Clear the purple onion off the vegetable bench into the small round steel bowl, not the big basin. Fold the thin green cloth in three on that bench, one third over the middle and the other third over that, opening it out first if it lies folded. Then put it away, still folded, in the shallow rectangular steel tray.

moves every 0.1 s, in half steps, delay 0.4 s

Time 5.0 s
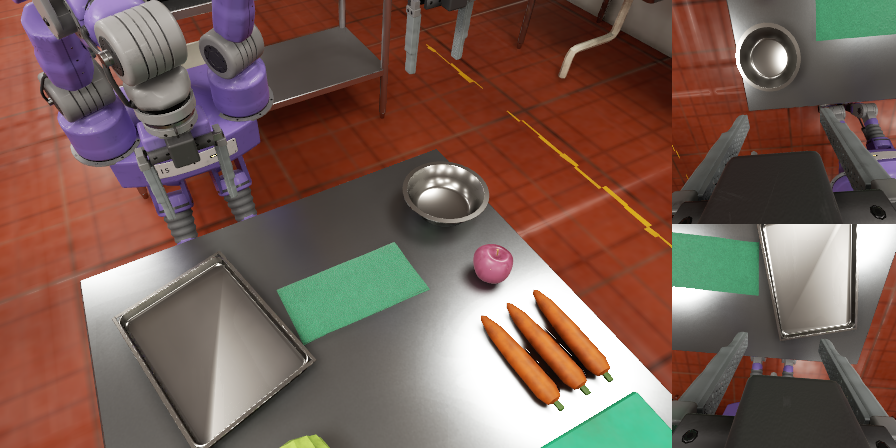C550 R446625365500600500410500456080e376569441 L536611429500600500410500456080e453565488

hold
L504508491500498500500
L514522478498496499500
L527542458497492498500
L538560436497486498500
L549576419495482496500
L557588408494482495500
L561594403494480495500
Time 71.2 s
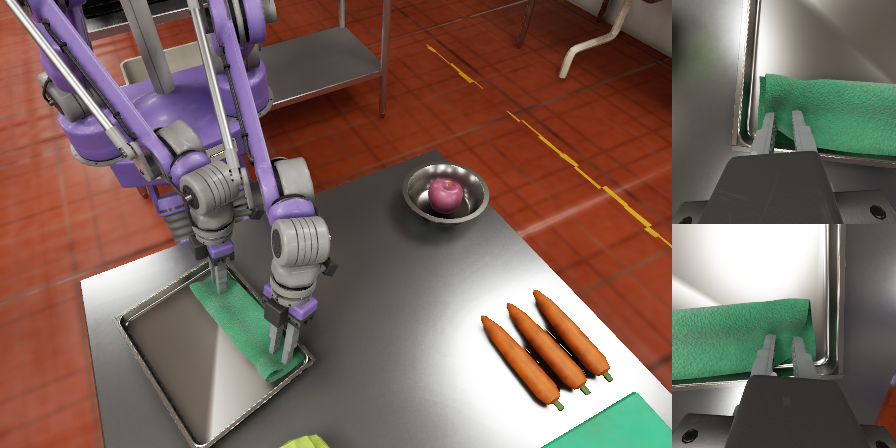C550 R435692373485598491448500585022e384574436 L468692337479594473422500562023e453595445

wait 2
R499504502500500500504 L502504497500500500504
R498504503500500500507 L504504495500500500507
hold
R499504502 L505504496
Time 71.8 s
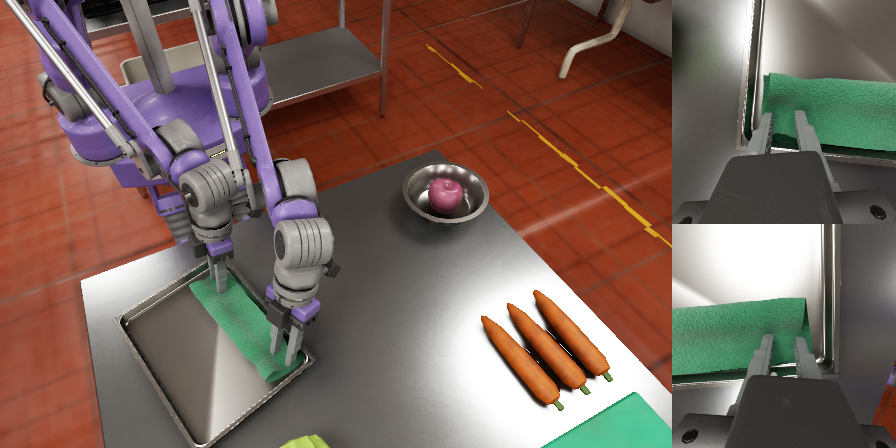C550 R435692374485598490448500585023e383574436 L469692336478594473422500562023e453596444

R499504502
R499500502 L502500497
R499484502 L501484498
R498466499501498498500 L498466499
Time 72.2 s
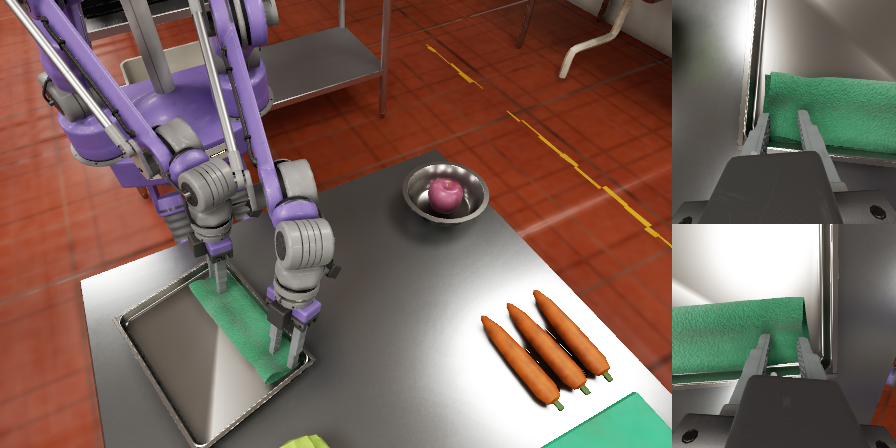C550 R435692374485598490448501585029e383574436 L469692336478594473422500562030e454596444

R494450495505498494500 L492450497504502495500
R488442489508496489500 L483442492509506492500
R477434477515494476500 L466436485516512485500
R469432469521492469500 L457432477522516481500
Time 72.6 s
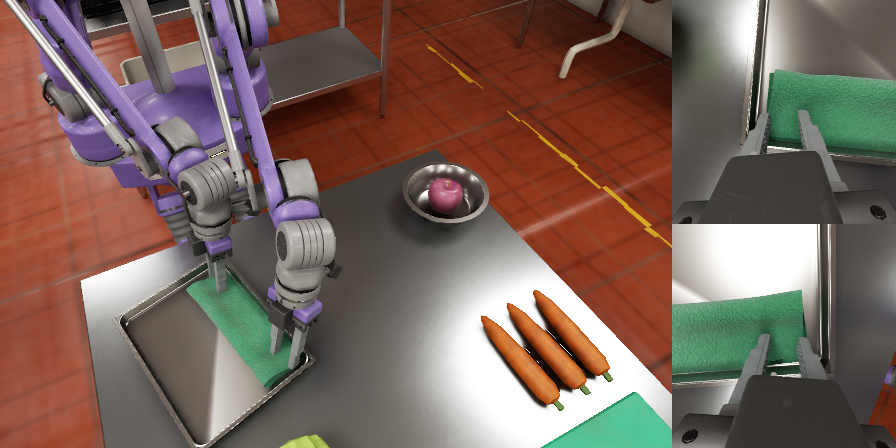C550 R434690375485598491448500585030e381572438 L470690335478594473422500562030e453595445

R471442473519492472500 L460444480519516482500
R479460481513494480500 L472462487514510485500
R492480491506496489500 L489480494508504493500
R500494497502498497500
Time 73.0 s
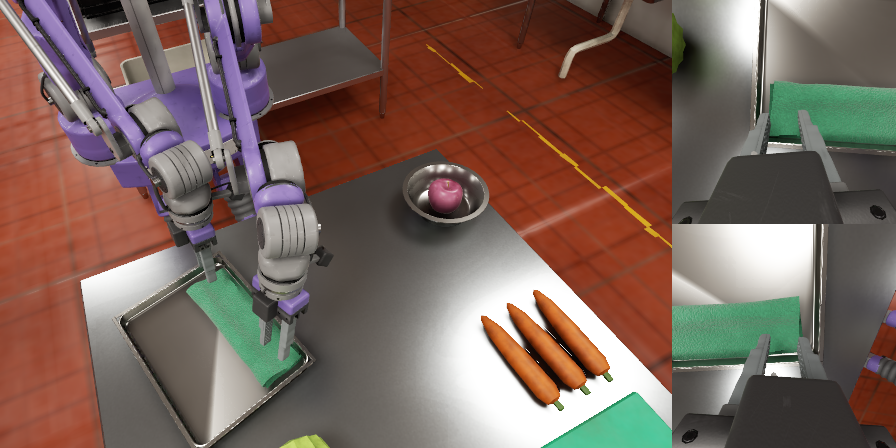C550 R431676371499600499445500583030e372567442 L465676333485597483426500567030e449598441

L500502500
hold
hold
L500500500
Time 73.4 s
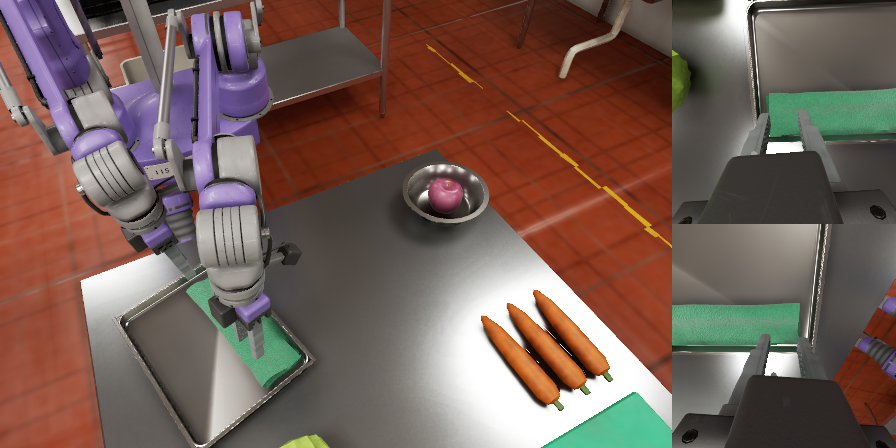C550 R427669368512599508441500581030e369566442 L460669330493599493430500572030e446604437

hold
R499502502
R499502502
hold
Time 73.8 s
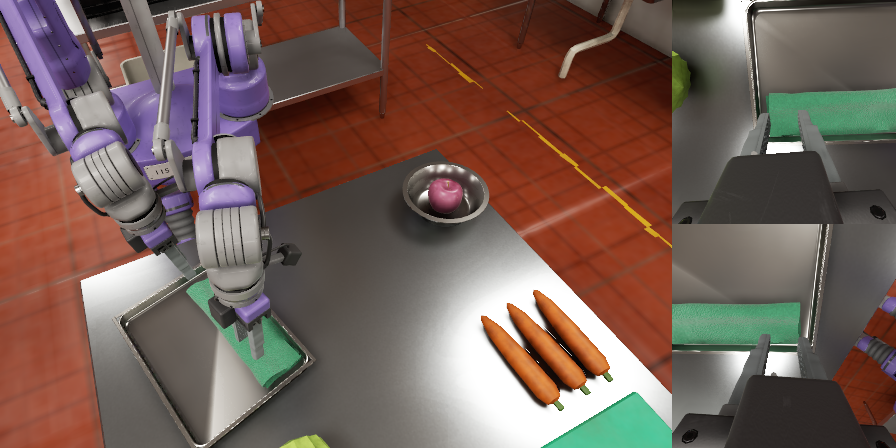C550 R427669368511599508441500581030e369567442 L460669330492599493430500572030e446604437

hold
R493494500499494502504 L509494514500494500504
R480488500499486502513 L517488533500484500513
R464480501496478502500 L528480556500472500500
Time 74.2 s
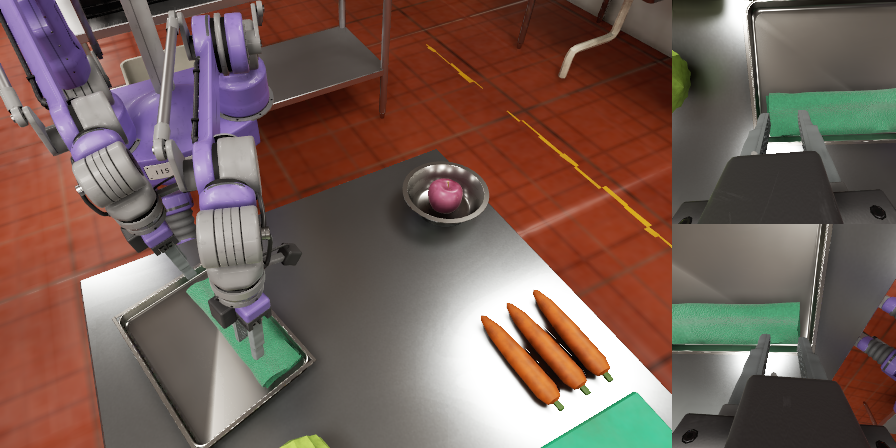C550 R427669368511599508441500581030e369567442 L460669330492599493430500572030e446604437

R454472501493470502512 L538472576500464500514
R447466500494462505500 L545466592501456498500
R440464500494458505512 L551462599503452500512
R438464498494456505500 L554462601503450500500
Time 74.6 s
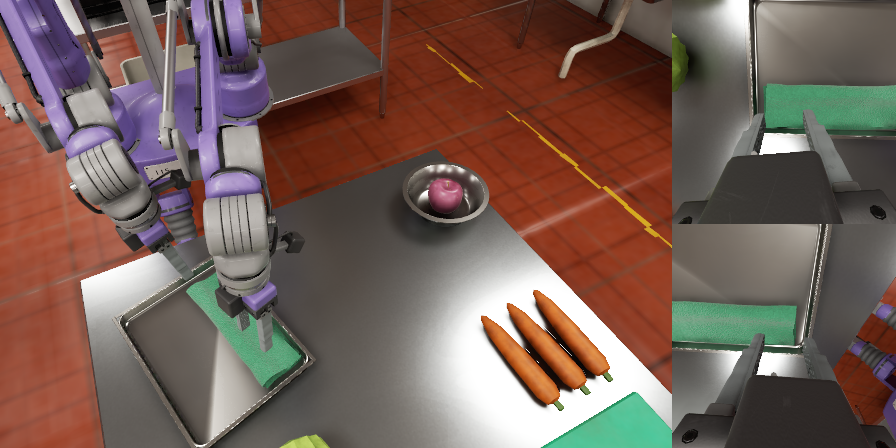C550 R423667368510599508434501575043e367565444 L463667337493599492422500563043e447594444

R438464498492458507510 L551464601503450500509
R446466499494462505500 L545468592502454501500
R453472499494466505503 L540470580502460501504
R466480499495474504500 L531478559503472500500
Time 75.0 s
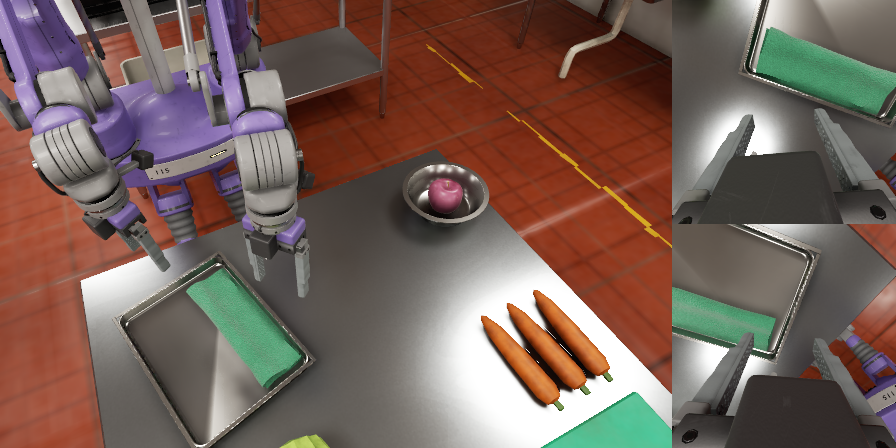C550 R410659368504600505414501551067e362563451 L474659358497600491405500532068e447576462

R476486499496484502500 L519486537501482498500
L510494517501490498500
R497500500500498500500
hold
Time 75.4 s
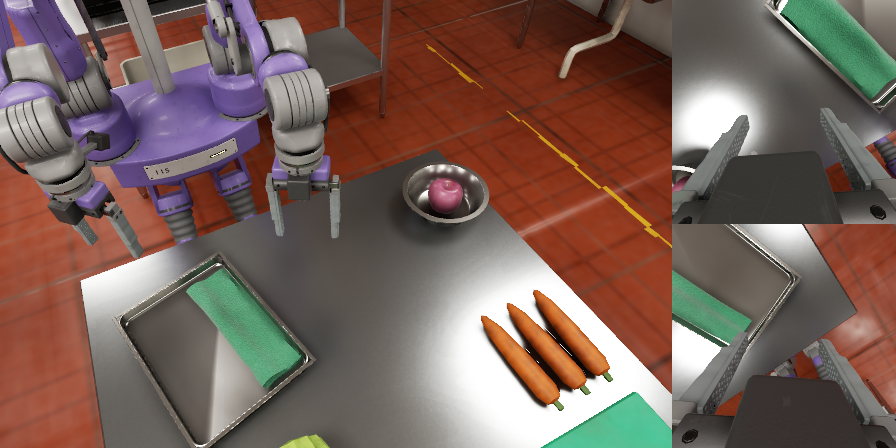C550 R400652368500600501404500527079e358561458 L483652376499600491400499503080e446568476

hold
hold
hold
hold
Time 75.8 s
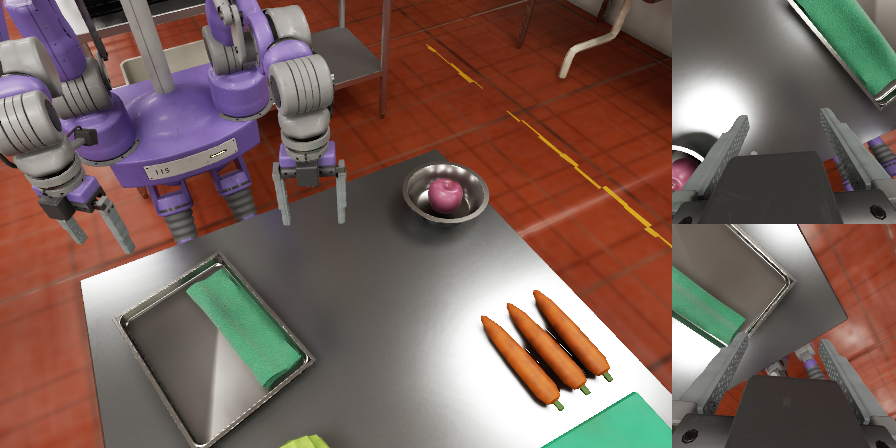C550 R398652368500600500403500524079e358561459 L484651378500600491400500498080e445567478

hold
hold
hold
hold
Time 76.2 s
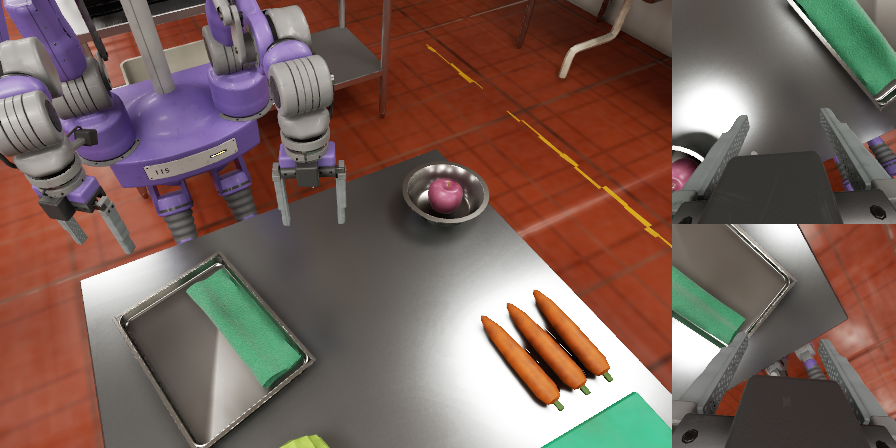C550 R398652368500600500403500524079e358561459 L484651378500600491400500498080e445567478

hold
hold
hold
hold
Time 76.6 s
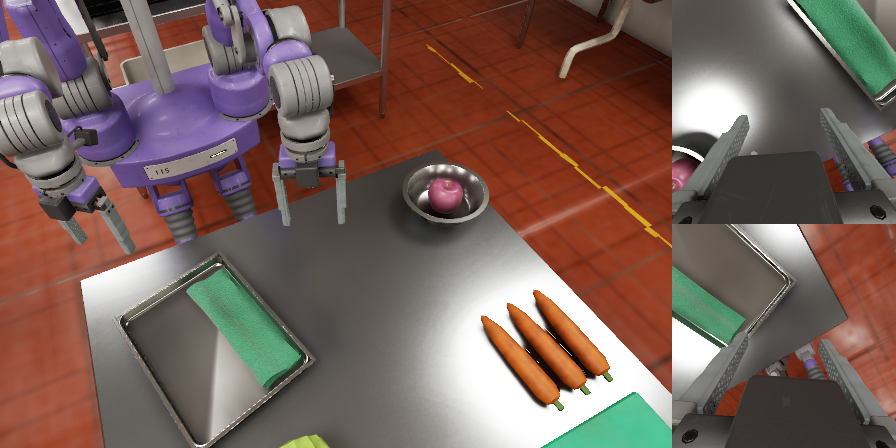C550 R398652368500600500403500524079e358561459 L484651378500600491400500498080e445567477

done
